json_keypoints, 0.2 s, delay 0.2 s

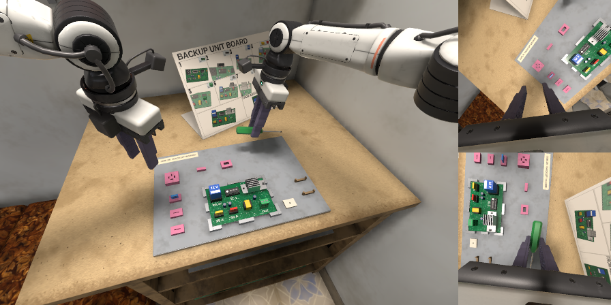R 615 -115 107, 0 19 -98, 99 11 2, 23. L 461 166 171, 16 10 -98, -51 -84 -17, 43. Base. Head -4 46. Camera 150 -6 496, 69 -5 -72, -7 -100 0
{"right": {"points": [615.5, -137.1, 224.9, 593.9, -117.0, 106.7, 636.2, -112.3, 107.4]}, "left": {"points": [441.6, 154.0, 288.5, 445.3, 139.9, 165.3, 477.3, 192.9, 176.2]}, "base": [0.0, 0.0, 0.000], "head": [-0.069, 0.804]}

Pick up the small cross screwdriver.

{"right": {"points": [544.8, -122.8, 241.2, 533.1, -51.8, 144.6, 553.4, -51.3, 144.6]}, "left": {"points": [441.7, 126.2, 293.8, 454.4, 124.8, 170.4, 510.2, 144.2, 192.0]}, "base": [0.1, 0.0, 0.000]}
